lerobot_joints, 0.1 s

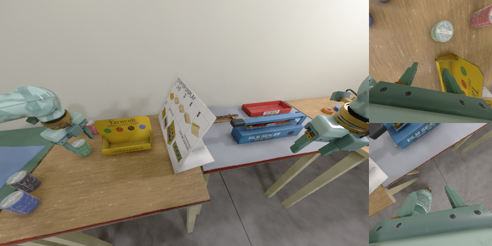R joints 122 87 -97 130 134 -118 -88, 369 -386 1072, 17 -3 -98, -17 -99 0, 70. L joints 117 64 -115 100 118 -89 -49, 506 381 988, 13 0 -99, 93 -33 13, 62. Torso joints 317. Base. Camera 159 -4 1363, 77 -4 -64, -5 -100 0
{"right_j1.pos": 122.2, "right_j2.pos": 87.3, "right_j3.pos": -97.5, "right_j4.pos": 129.8, "right_j5.pos": 133.7, "right_j6.pos": -118.4, "right_j7.pos": -88.2, "right_grip.pos": 64, "left_j1.pos": 116.8, "left_j2.pos": 64.3, "left_j3.pos": -114.9, "left_j4.pos": 99.7, "left_j5.pos": 118.4, "left_j6.pos": -88.9, "left_j7.pos": -49.3, "left_grip.pos": 56, "t1.pos": 316.7, "forward.pos": 0.0, "left.pos": 0.0, "turn_left.pos": 0.0}

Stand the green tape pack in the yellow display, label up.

{"right_j1.pos": 122.2, "right_j2.pos": 87.4, "right_j3.pos": -97.5, "right_j4.pos": 129.8, "right_j5.pos": 133.7, "right_j6.pos": -118.3, "right_j7.pos": -88.2, "right_grip.pos": 64, "left_j1.pos": 117.2, "left_j2.pos": 64.7, "left_j3.pos": -116.8, "left_j4.pos": 102.4, "left_j5.pos": 108.3, "left_j6.pos": -87.7, "left_j7.pos": -56.1, "left_grip.pos": 60, "t1.pos": 317.0, "forward.pos": 0.0, "left.pos": -0.1, "turn_left.pos": 0.0}
